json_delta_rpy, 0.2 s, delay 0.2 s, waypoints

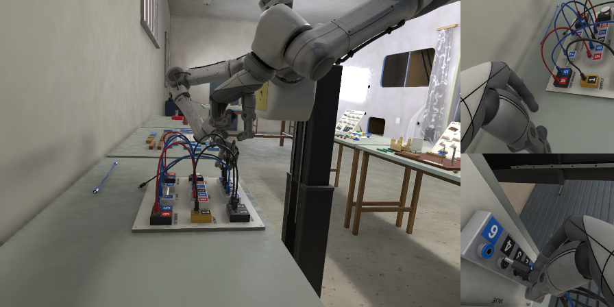R 253 11 100, 35 69 -64, -93 35 -12, 0, tips 18 43 123, 19 58 124, 7 49 68, -11 46 60. L 312 540 303, 0 0 -100, -71 70 0, 12, tips 16 -30 122, 18 -71 124, 7 -47 80, -11 -43 71. Base. Camera 418 1174 400, -16 -97 -20, -99 15 5

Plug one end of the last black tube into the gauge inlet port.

{"right": {"position": {"x": 0.0, "y": -0.4, "z": -4.7}, "rotation": {"roll": 0.3, "pitch": 0.5, "yaw": 0.0}, "thumb": {"thumb_x": 1.0, "thumb_y": 14.0, "thumb_z": -6.0}, "index": {"index_x": 2.1, "index_y": -11.4, "index_z": -6.6}, "middle": {"middle_x": 0.0, "middle_y": 0.0, "middle_z": 0.1}, "ring": {"ring_x": 0.0, "ring_y": -1.2, "ring_z": 1.1}}, "left": {"position": {"x": -0.5, "y": -1.2, "z": 0.7}, "rotation": {"roll": 0.1, "pitch": 0.1, "yaw": -0.3}, "thumb": {"thumb_x": 0.5, "thumb_y": 0.1, "thumb_z": -0.3}, "index": {"index_x": -0.3, "index_y": -0.3, "index_z": -0.2}, "middle": {"middle_x": 0.0, "middle_y": -0.2, "middle_z": 0.3}, "ring": {"ring_x": 0.0, "ring_y": -0.4, "ring_z": -0.6}}, "base": {"forward": 0.0, "left": -0.1, "turn_left": 0.0}}
